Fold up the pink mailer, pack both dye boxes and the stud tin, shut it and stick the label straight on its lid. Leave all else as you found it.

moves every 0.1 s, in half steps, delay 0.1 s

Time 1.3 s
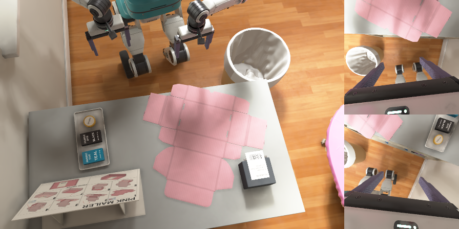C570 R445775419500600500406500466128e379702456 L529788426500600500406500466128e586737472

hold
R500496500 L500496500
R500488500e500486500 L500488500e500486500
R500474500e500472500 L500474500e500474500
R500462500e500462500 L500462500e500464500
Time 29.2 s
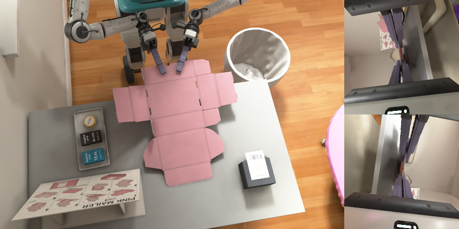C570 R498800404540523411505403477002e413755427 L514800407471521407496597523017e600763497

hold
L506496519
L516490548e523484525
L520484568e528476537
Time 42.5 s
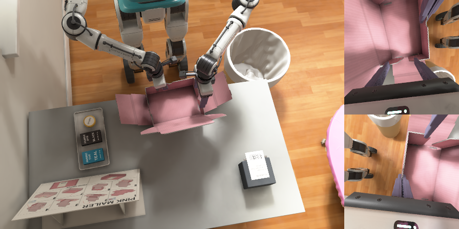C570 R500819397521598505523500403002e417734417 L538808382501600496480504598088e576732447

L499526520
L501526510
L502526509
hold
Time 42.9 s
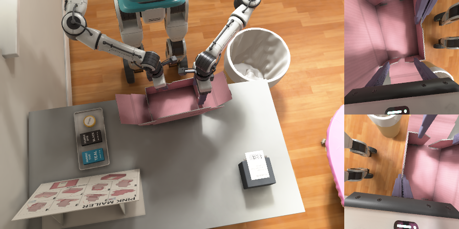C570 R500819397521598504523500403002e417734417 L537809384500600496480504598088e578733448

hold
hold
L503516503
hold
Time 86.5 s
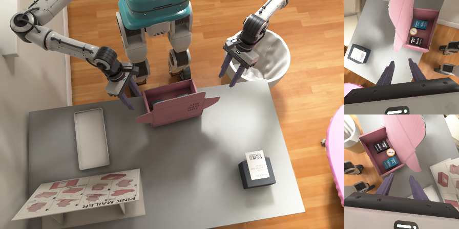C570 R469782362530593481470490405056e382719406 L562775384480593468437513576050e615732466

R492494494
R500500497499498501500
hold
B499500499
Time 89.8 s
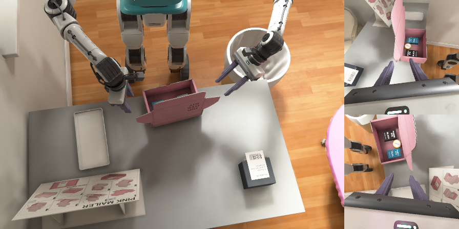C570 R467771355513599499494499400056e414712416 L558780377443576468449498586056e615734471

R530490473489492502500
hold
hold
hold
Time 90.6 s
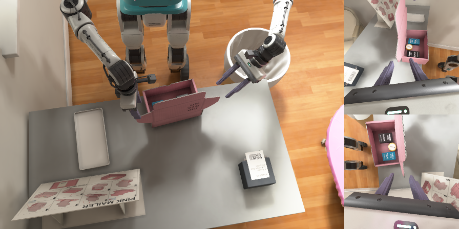C570 R475769349511599493501493400056e425710416 L558781376442575467448498586056e615734471

R504572502501500499500e501534499 L459554475
R504564502e504534499 L462550478500500500500
R504536502e500516500 L477528489
R501512501
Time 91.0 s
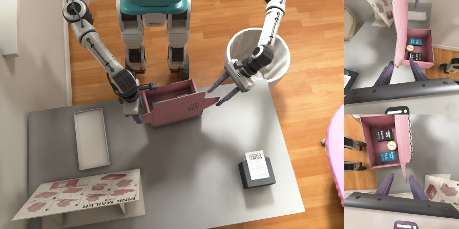C570 R475784350511599494501494400056e425716416 L549792371442575468449497586056e610739465

R500498500
R499498499500502500460 L500498500500500500460
R499500499500502500460 L500502500500502500460
R500500500500500500460 L500502500500502500460
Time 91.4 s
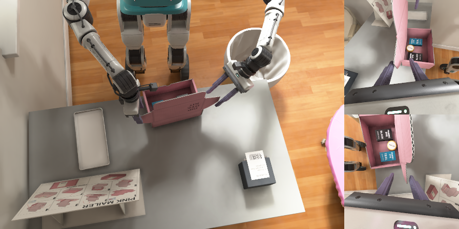C570 R475784350511599494500494400056e425717416 L549792371442575467449498586056e610741465

hold
L500498500500498500460
R500500500500500500461 L500500500500500500480e501492499
hold
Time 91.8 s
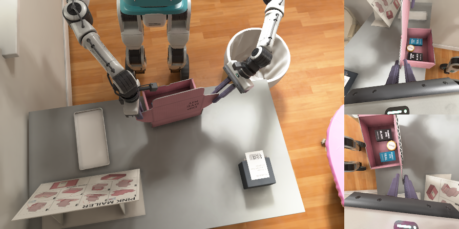C570 R475784350511599494500494400016e425717416 L549792371442575467449498586016e609741465

L500500500
hold
L501500499500498500500
hold
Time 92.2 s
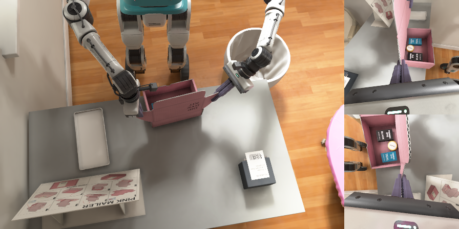C570 R476784350511599495501495400003e425717416 L549792371442574467450499586002e610740465

hold
hold
R500500494
R501500492
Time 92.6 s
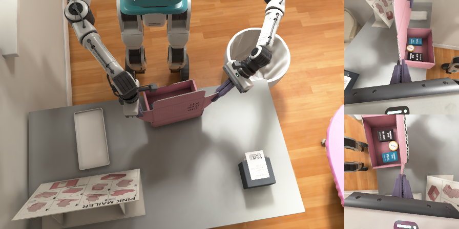C570 R476784350512599497501496400002e426717416 L549792371442574466449500586002e610740465

L503498503
hold
hold
R499500501498520504500 L497500508506480500500
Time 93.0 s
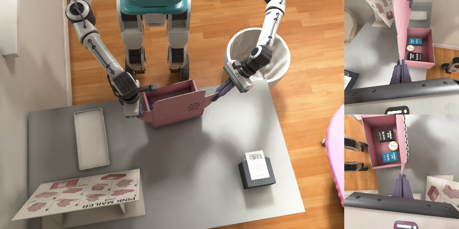C570 R476784350512599497501497400002e427717416 L549792371442574466449500586002e610740466

R498500510504540504500 L492500515504460499500
R502500517505550506500 L486502520504448499500
R503500521505556506500 L482502519503444497500e508506527
R504500523504560504500 L479502519501442499500e492536518
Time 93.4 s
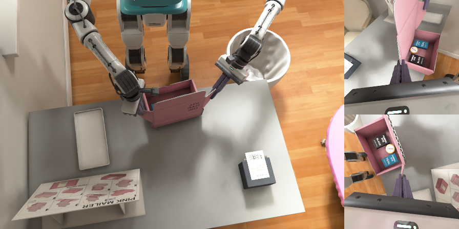C570 R477784353510599498471501404002e426717416 L547792374455575451425499566002e614737472

R508502525501562504500 L476502516501442499500e479552500
R511502525501564504500 L475504511501438499500
R516502524503568503500 L474504507499434499500
R517504522499568501500 L471506504496434498500
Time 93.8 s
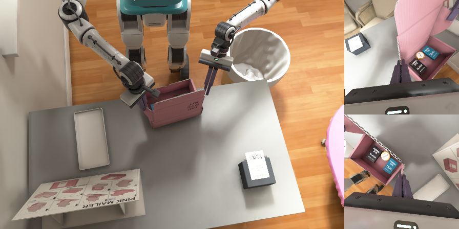C570 R479784358507599493430500428002e421717416 L542792377484574435403500524002e610747472

R518504524496568498500e494498500 L472508501493434498500
R517508525492564494500e484500500 L473510503487438501500
R514512525485556492500e473502503 L476514506480446499500
R504518526475534490500 L482520513470468497500
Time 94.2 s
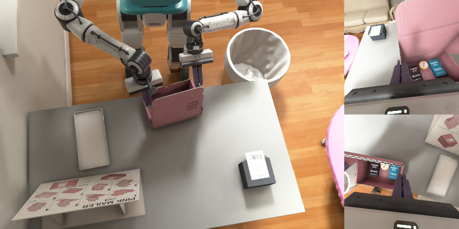C570 R483786363505598482405500470002e418717416 L536793378519568429403500475002e590764461

R493524528467512489500 L492526518464490492500
R488532532459500490500 L499530520458502489500
R487536530457496490500 L500534518456506486500e516516548
R486538526456492493500 L502536517459508483500e511512536
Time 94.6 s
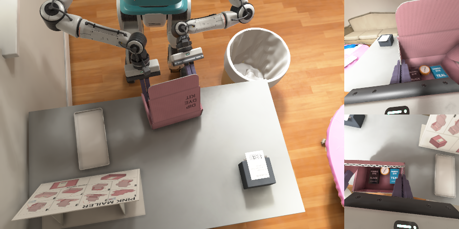C570 R482791369513587453403502477002e403721419 L533797382528541413405498468002e584773467

R487538522461492495520 L502534514461508483500e502512530
R494524514477496499500 L502524509478506490500
R498508504496498501500 L501512504495502497500
hold
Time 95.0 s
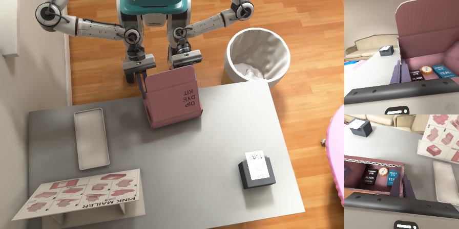C570 R480797374519572433404500472020e395729423 L533802384526517405404501474002e585775473

R500498503
R491470526
R478438551501494504524
R461434543505472517500e445434517
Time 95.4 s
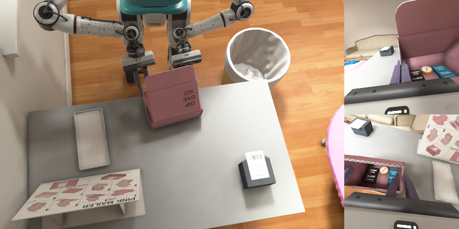C570 R479792378519573435404499471032e394728423 L533802384526516405404501473002e585775473

R442448516509448532500e430414530
R436456500512436538500e431412540 Le503498500
R444460494510432539500
R468460483510432539500
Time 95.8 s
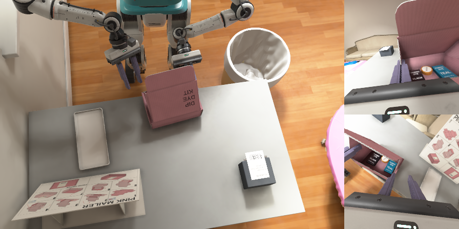C570 R467781381524582448425482436046e380711429 L533802384526516405404501473002e585775473

R495460473512432540500
R524460460510432542500
R544460453510432542500
R555462451510430542500
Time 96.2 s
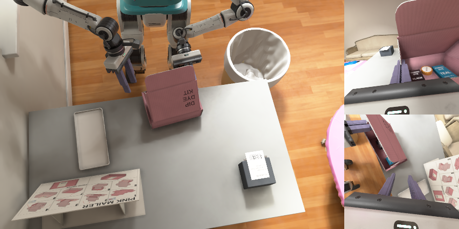C570 R467772374519592467474472408046e384699428 L533802384526516405404501473002e585775473

R562464456509434537500
R576476481507450529500
R590492508503468519500e607490482
R596508530499484508500e593494490
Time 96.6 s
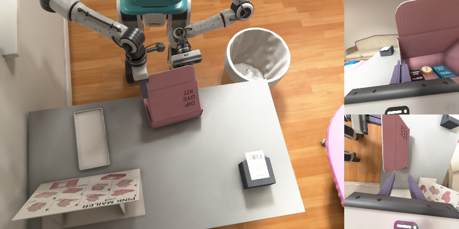C570 R483765368507598480522479405046e410695419 L533802384526516405404501473002e585775473

R591516542e571500496
R562524549495500497500e533504498
R528534547489500496500e497500500
R507548529482502495500e482502500
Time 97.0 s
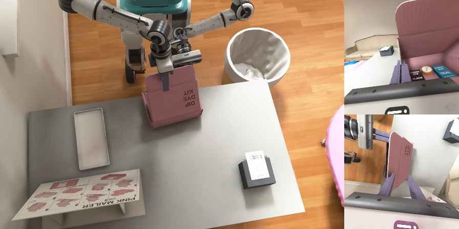C570 R500769377506597477527477407046e425695418 L533802385526516405404501474002e585775473

R504562510476500491500
R503568492476500491500
R506566476481500493500
R509562471
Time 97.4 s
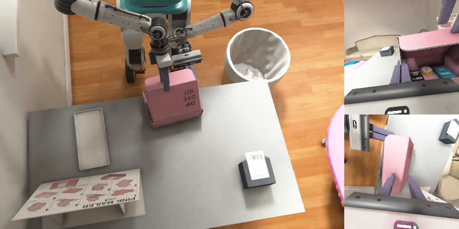C570 R500781379510592462525461412046e423696417 L534803384526516405404501473002e585775473

R507562475
R502546485
hold
hold
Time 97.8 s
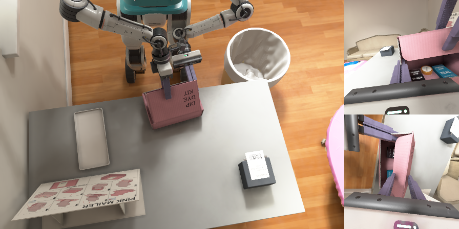C570 R502791376511591460525459412046e425703416 L534803384527516405404502473002e584775473

hold
L499504501503502503514
hold
hold
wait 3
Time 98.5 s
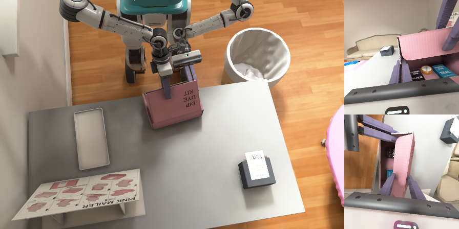C570 R502790375511591460525458413046e425704416 L533803385527517405404502473016e584775473

L498498513
L487492543499498501500
L479488567500496500500
L476486572500496500500
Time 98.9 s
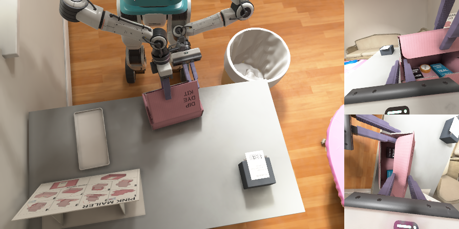C570 R502790375511591460525458413046e425704416 L532802389527517405404500473016e584776475

L502486565e507502526
L552490550e549474528
R497512500489500496500 L590492538500504500500e591442537
R494530505468496491500 L596492533499518499500e615408542
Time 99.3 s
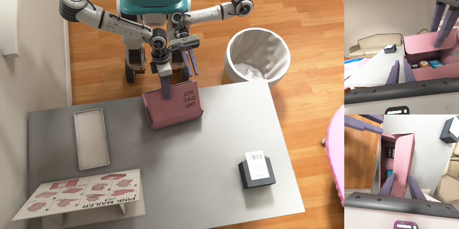C570 R501790375512591460525458413046e424703416 L535799403528518406404500471016e588775482

R492542515455496489500 L587490511502528490534e611386532
R493548519453498486500 L578494474509528476500
R496548517454498484500 L566498439512524465500
R498548513456498486500 L550500415515518457500
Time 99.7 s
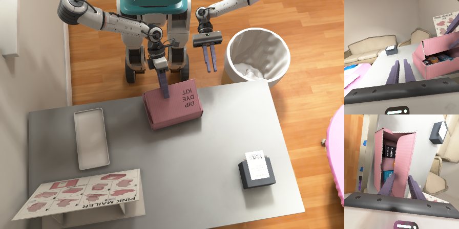C570 R500797378519574435522432430046e423709416 L554798405513519403401509489016e611753488

R497534521475500493500e498572504 L540500403517516453500
R491504535517500504500e480506502 L537500400516516451500
R488482540549500516500e466458498 L536500404516516451500
R489476536563500519500e463470501 L535500407516514454500
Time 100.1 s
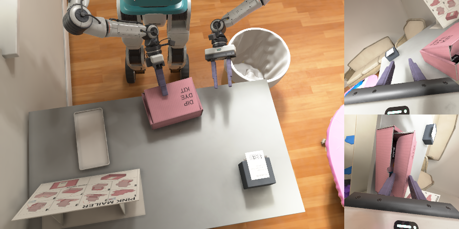C570 R498803382523563426519422440047e422721416 L564798384507527404410543505050e615743484

R492486531567500521500e482484500 L535500407516514454500
R491504526570500521500e507490499 L536500404516516451500
R496520525565500520500 L537502403516516451500
R497536521550500514500 L537502403516516451500
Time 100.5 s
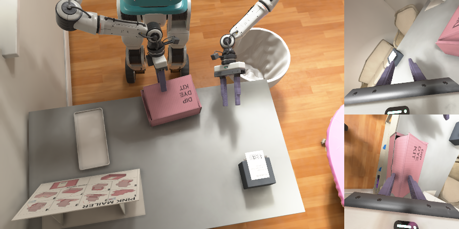C570 R497800389510593465527464411046e418716416 L572798363507535407433571521050e614740474

R498548515532498509500 L536504404519516452500
R498550510517498507500 L536500404517516450500
R498542507508500503500 L538502407514516453500e465474424
R498524504 L542508412514514458500e459476427
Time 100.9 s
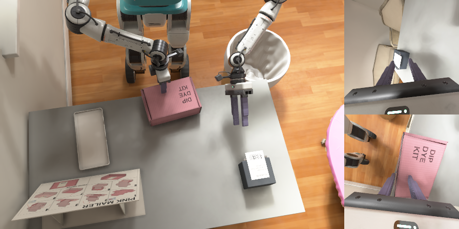C570 R496808392502600492530492405046e425721416 L580798341511543410467586537050e608737460

L544512423512510465500
L547526445507506481500
L542532469
L523522490501500499500
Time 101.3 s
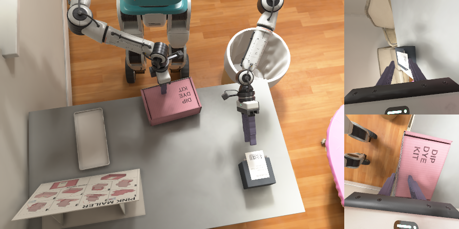C570 R496810392502600493530492405046e425723416 L590800324514547413492589546050e599734447

L504510499
hold
hold
hold
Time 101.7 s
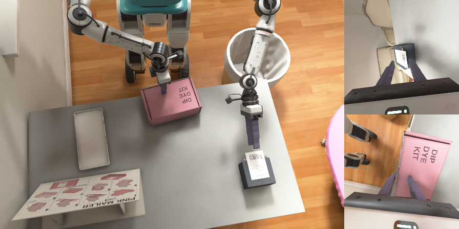C570 R496810392502600493530492405046e425723416 L592803323514547413492588546050e597736446

hold
L501504499
L500504497
L499502499
hold
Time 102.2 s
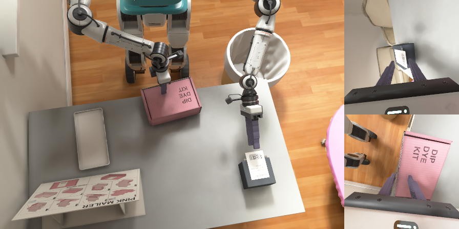C570 R496810392502600493530492405046e425723416 L593803323514547413492588546050e597736446

hold
R496474498501500499481 L502510485
R489444491504500496500 L506518468
R472440471506500489500e452474500 L504520462
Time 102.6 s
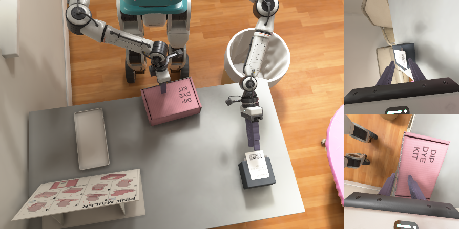C570 R496806392503600493530492405046e424722416 L593805320514547413492588546050e596737445

R459460459508500479500e427488506 L505518466
R452472449510500475500e426504510 L503512482
R451476447512500474500e436510512 L500504494
R452476449512500474500
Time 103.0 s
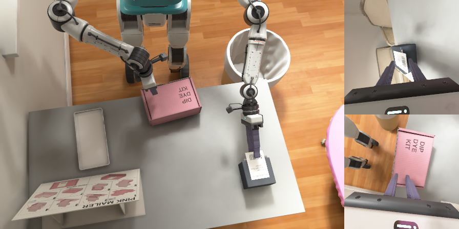C570 R486798382519598500529495404027e410719417 L594808314514547413492588546050e587740439

R451478447510502475500
R451480447510502475500
R453480450509500476500
R472488471505500485500
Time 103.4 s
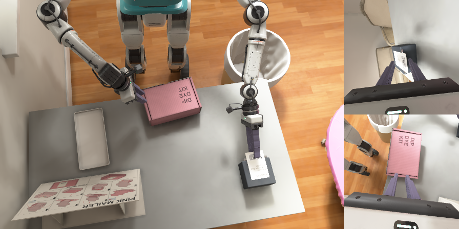C570 R476792371538592508527497404027e400722420 L594808314514547413492588546050e587740439

R492496491
hold
L501500501500500500460
L500500500500500500460
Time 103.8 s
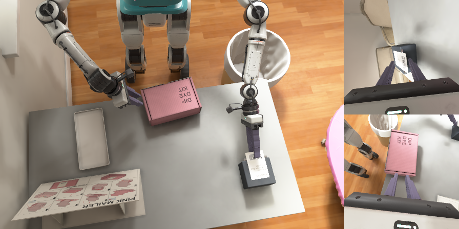C570 R473791368542590509527497404027e399724421 L594808314514547413492588546050e587740439

L500500500500500500460
L500500500500500500460
hold
hold
